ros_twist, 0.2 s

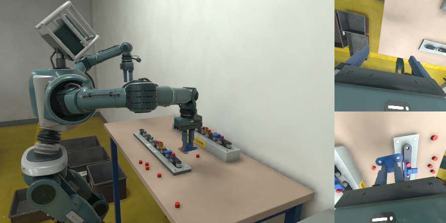R 472 -322 940, 1 0 -100, -100 -10 -1, 19. L 421 364 1130, 0 0 -100, 0 -100 0, 110. Base. Camera 3 -1126 1316, 41 88 -25, 91 -42 0

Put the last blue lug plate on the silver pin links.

right_twist: {linear: {x: -0.030, y: 0.186, z: 0.001}, angular: {x: -0.02, y: -0.02, z: -1.21}}
right_gripper: {position: 0.000}
left_twist: {linear: {x: 0.000, y: 0.000, z: 0.000}, angular: {x: 0.00, y: 0.00, z: 0.00}}
left_gripper: {position: 0.110}
cmd_vel: {linear: {x: 0.000, y: 0.000}, angular: {z: 0.00}}
